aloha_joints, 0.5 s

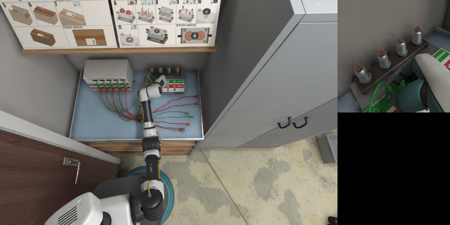R joints 54 4 55 -13 -60 82, 756 -299 991, 57 36 -73, 42 -90 -12, 0, tips 14 37 124, 16 57 126, 7 45 63, -10 43 56, -22 41 51. Torso joints 354. Base. Camera 99 -282 2094, 34 -5 -94, -19 -98 -1
[0.936, 0.067, 0.961, -0.221, -1.047, 1.424, 0.00, 0.014, 0.037, 0.124, 0.016, 0.057, 0.126, 0.007, 0.045, 0.063, -0.010, 0.043, 0.056, -0.022, 0.041, 0.051, 0.354, 0.000, 0.000, 0.000]

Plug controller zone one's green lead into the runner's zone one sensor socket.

[0.878, 0.066, 0.981, -0.244, -0.937, 1.476, 0.00, 0.020, 0.070, 0.107, 0.023, 0.023, 0.107, 0.007, 0.044, 0.063, -0.010, 0.043, 0.056, -0.021, 0.041, 0.052, 0.354, 0.000, 0.000, 0.000]
